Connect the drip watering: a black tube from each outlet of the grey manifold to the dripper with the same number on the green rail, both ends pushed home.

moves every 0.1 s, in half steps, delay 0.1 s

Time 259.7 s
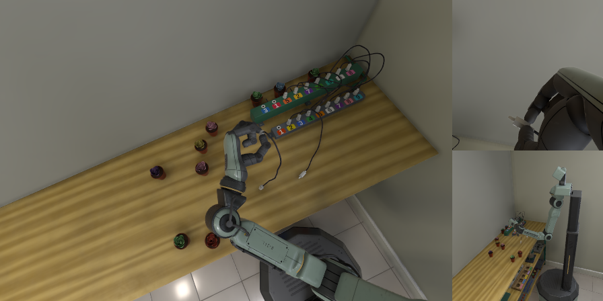C567 R511641322581512557447472580000t524542629i525566631m508555574r487552566e551671225

R517566557478500499500t502522487i505478484
R522558566479498501500t503524485i506477482
R524550576481498502500
R527544583483498503500
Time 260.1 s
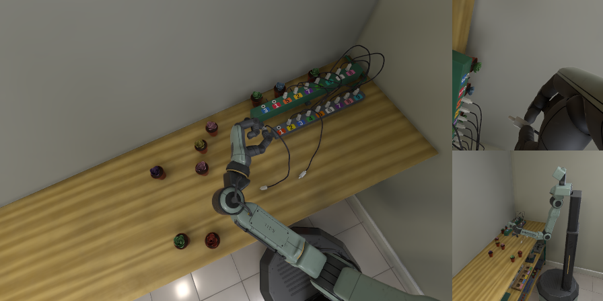C567 R515656334581519555447486584000t523542629i525566631m508555575r487552567e551671228

R530540591486498502500
R530538596488498503500
R530540596489498504500
R529542589489498504500
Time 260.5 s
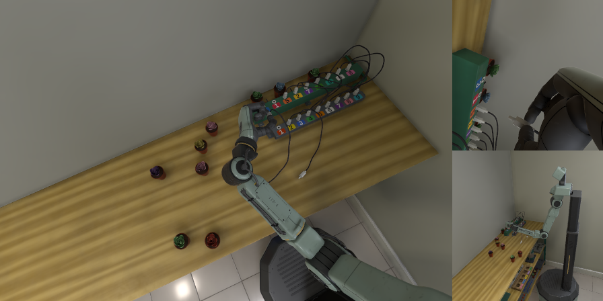C567 R522666354581526552447495585000t524542629i525566631m508555575r487552567e549668238

R526542581492498503500
R523538573494498504500
R519536562495496502500
R515532553496496503500
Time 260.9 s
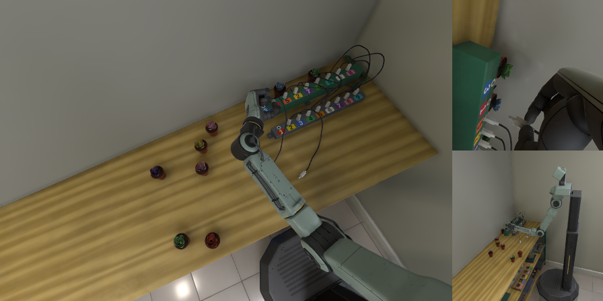C567 R528676372581531550448500585000t524542629i525566631m508555575r487552567e547665248

R512528541497498501500
R509522533
R507520523
R504514515t501523487i505478483
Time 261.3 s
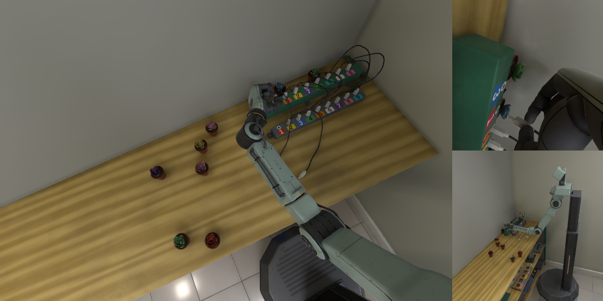C567 R531683381580533549447502585000t524542629i525566631m508555575r487552567e546662255

R502508505t501520489i505480485
R500502500t501516491i504483488m500500499r500500499
Rt500512494i503487491
Rt500511495i503488492
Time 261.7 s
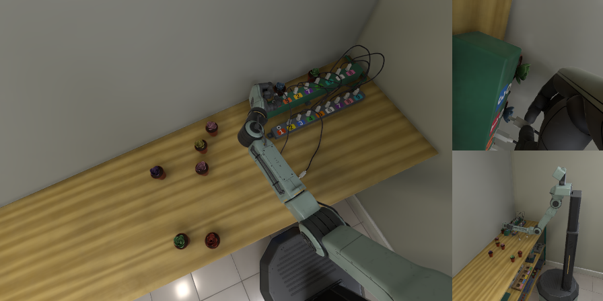C567 R531685383580533550447502585000t523542629i525566631m508555575r487552567e546661256

R500502500
R502508501499500502500
R501514503m500499501r500500501
R499516502
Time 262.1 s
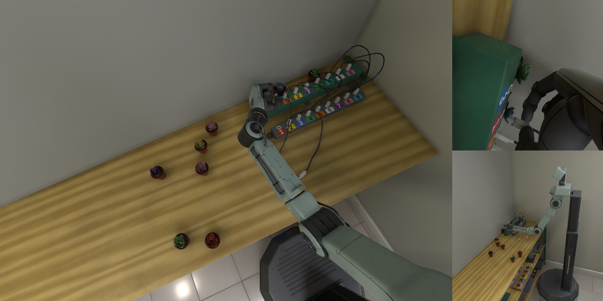C567 R531685383580533550446502584000t522541630i530565631m508555574r487552566e546661256

R500514500
R500512500
R501512498t503513493i497488492
R501510498t505516491i498486490
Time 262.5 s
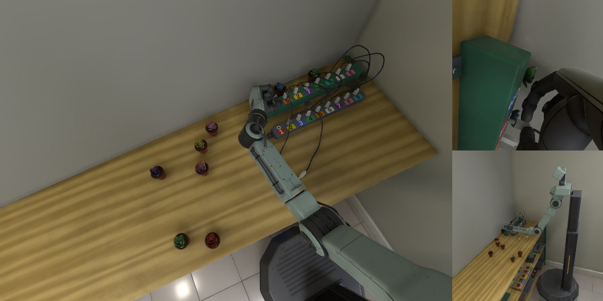C567 R531688384580534550446501584000t521541629i530565631m508554575r487552567e546661256

Rt505518490i498483489
Rt507521488i501481487
Rt508523487i504479485
Rt509525485i505477483
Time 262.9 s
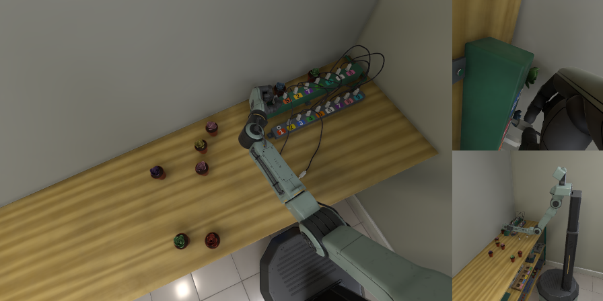C567 R531689383580534550446502584000t518541629i525566631m508554575r487552567e546661256

hold
hold
hold
hold
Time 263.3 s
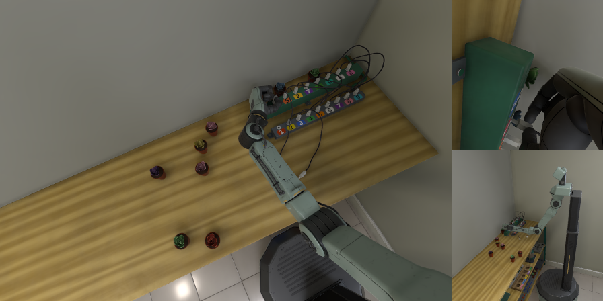C567 R531689383580534550446502584000t518541629i525566631m508554575r487552567e546661256

hold
hold
hold
hold
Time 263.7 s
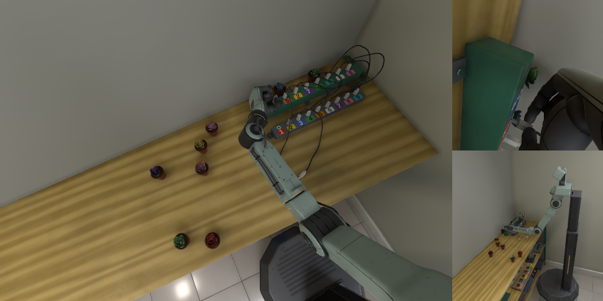C567 R531689383580534550446502584000t518541629i525566631m508554575r487552567e546661256

hold
hold
Rt510526485
hold
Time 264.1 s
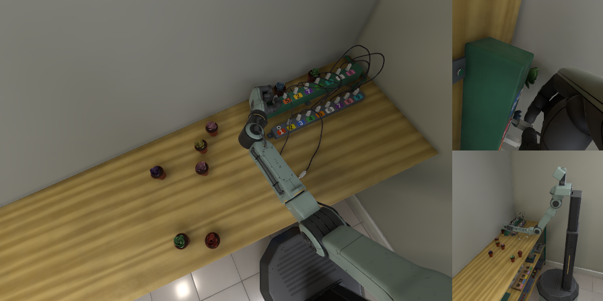C567 R531689383580534550446502584000t518541629i525566631m508554575r487552567e546661256

hold
hold
hold
hold
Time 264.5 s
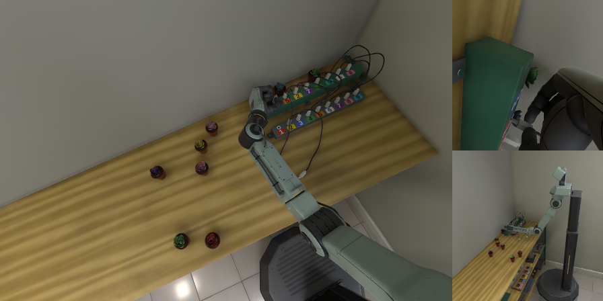C567 R531689383580534550446502584000t518541629i525566631m508554575r487552567e546661256

hold
R500494500
R500484500
R500488500
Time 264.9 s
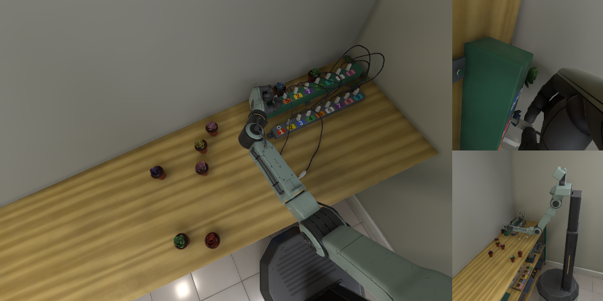C567 R531688383580534550446502584000t520542629i525566632m508554575r487552567e546661256

Rt508522488i504480486r500500499
R500498500t507518491i503484489m500501498r499501498
Rt507514493i503488492
Rt505512494i502489493m500501499
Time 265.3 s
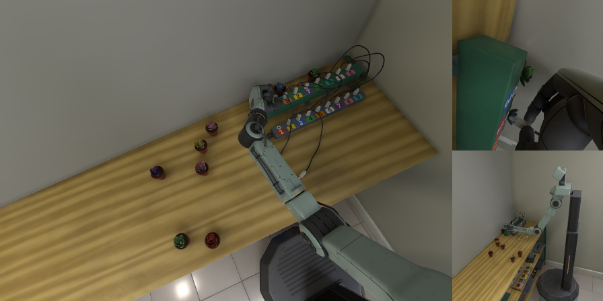C567 R531687383580534550446502584000t523542629i525566631m508554575r486553566e546661256

Ri499488492m500500501r500499501
Ri496487491
Ri499488492
hold
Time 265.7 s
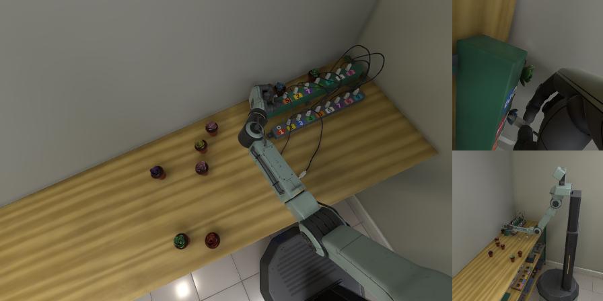C567 R531687383580534550446502584000t525541630i527566631m508555574r486552567e546661256

hold
Ri502490494m500499501
hold
hold
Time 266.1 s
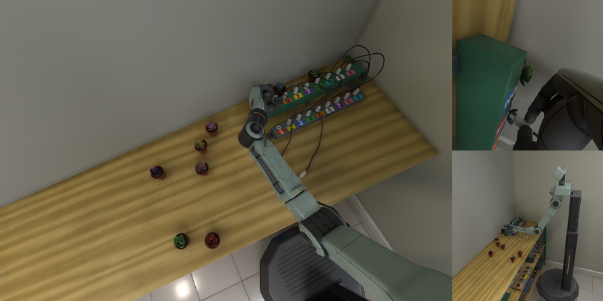C567 R531687383580534550446502584000t525541630i525566631m508554575r486552567e546661256

R505498498
R508500497
R505506498
R501512498
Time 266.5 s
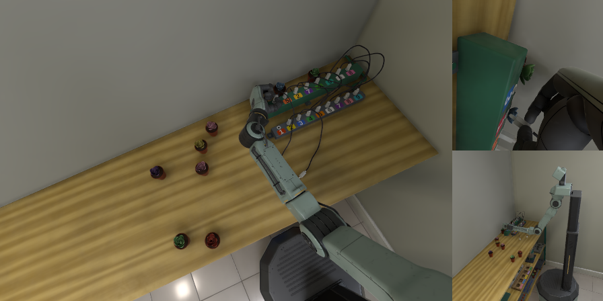C567 R532687383580534550446502584000t525541630i525566631m508554575r486552567e547662255

R500514500
R500512500t502513493i502489493
Rt502516492i503487492
Rt502519490i503484490
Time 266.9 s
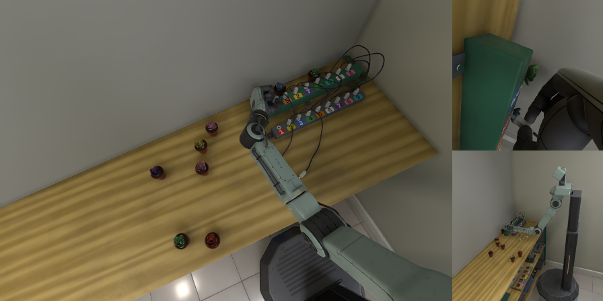C567 R532688383580534550446501584000t525541630i525566631m508554575r486552567e547661256

Rt503521488i504482488
Rt503523486i505480486
Rt503525484i505477483
R499510497i505477484
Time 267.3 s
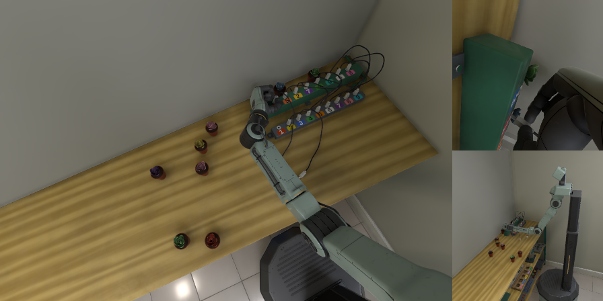C567 R532688383580534550447501585000t525542630i525566631m508554575r486552567e547661256

R495514497
R492520494
R494526493
R496528494
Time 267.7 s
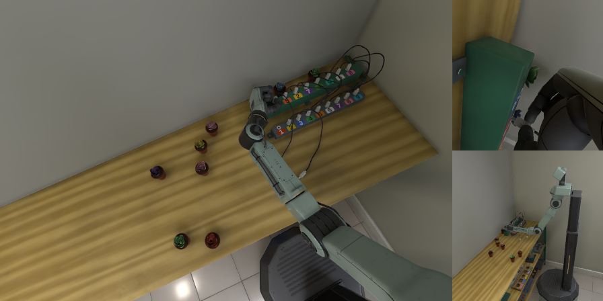C567 R531689383580533550447501585000t524542630i525566631m508554575r486552567e546661256

R499532493t503525484i506477483
R501536494
R503534495
R503536493
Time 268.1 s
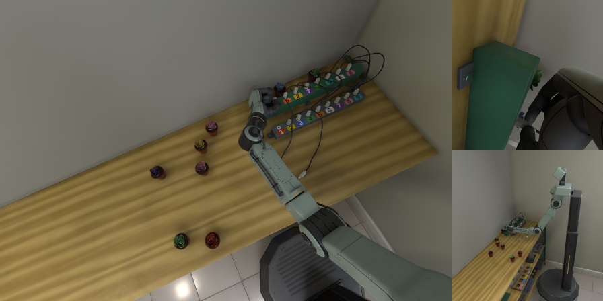C567 R531691383580533550447500584000t521543629i524567632m508554575r486552567e546661256

hold
hold
R504532495
hold
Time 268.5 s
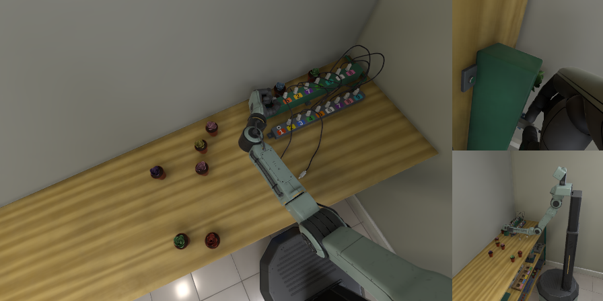C567 R531692383580533551446500584000t518544628i524568632m508554575r486552567e546661256

hold
R504520497
R501508498
R500500500
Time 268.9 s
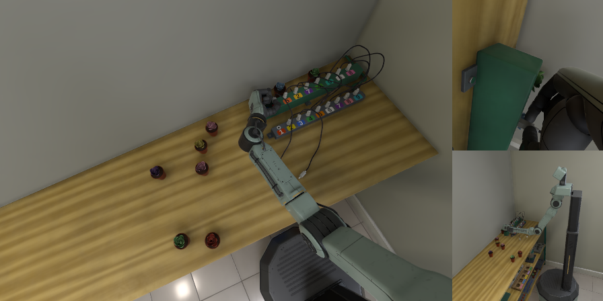C567 R531692383580533551446500584000t518544628i524568632m508554575r486552567e546661256

R500494500
R500492500
hold
hold
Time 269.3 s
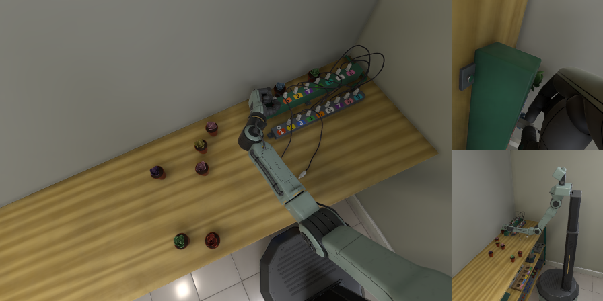C567 R531691383580534550446502584000t520543629i524567632m508554575r486552567e546661256

R500498500t504518489i504481487
R500500500t501506497i501493496
Rt500499500i500501500
hold
